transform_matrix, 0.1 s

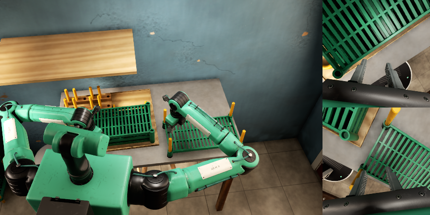R 493 -299 154, 6 6 -100, 79 -61 1, 44. L 404 73 138, 19 -13 -97, -51 -86 2, 44. Base. Camera -440 -330 1363, 66 7 -75, 10 -99 0
right matrix: 0.604 0.795 0.062 0.493 0.793 -0.607 0.061 -0.299 0.086 0.012 -0.996 0.154; gripper: 0.044
left matrix: 0.841 -0.505 0.195 0.404 -0.487 -0.863 -0.133 0.073 0.235 0.017 -0.972 0.138; gripper: 0.044
base: 0.000 0.000 0.000

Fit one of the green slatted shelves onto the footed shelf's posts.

right matrix: 0.563 0.826 0.035 0.497 0.825 -0.564 0.037 -0.246 0.050 0.008 -0.999 0.144
left matrix: 0.844 -0.512 0.161 0.406 -0.502 -0.859 -0.104 0.122 0.192 0.007 -0.981 0.137
